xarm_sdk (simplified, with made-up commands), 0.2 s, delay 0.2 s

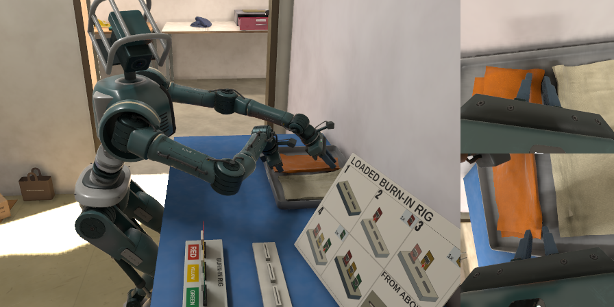R 544 19 40, 40 44 -81, 9 -89 -44, 22. L 750 24 43, 66 -6 -75, -28 -94 -17, 22. Base. Camera 256 -1368 742, 7 90 -42, 100 -7 0
right.set_servo_cartesian([544.4, 19.3, 39.6, -151.4, -23.3, -6.2])
right.set_gripper_position(168)
left.set_servo_cartesian([749.6, 23.9, 42.7, -167.5, -39.6, -24.7])
left.set_gripper_position(174)
base.move(0.0, 0.0, 0.0)

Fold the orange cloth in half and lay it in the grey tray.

right.set_servo_cartesian([518.0, -9.7, 93.6, -154.0, -23.5, -5.6])
right.set_gripper_position(307)
left.set_servo_cartesian([736.3, 30.4, 89.0, -171.0, -38.2, -19.9])
left.set_gripper_position(313)
base.move(0.1, -0.2, 0.0)
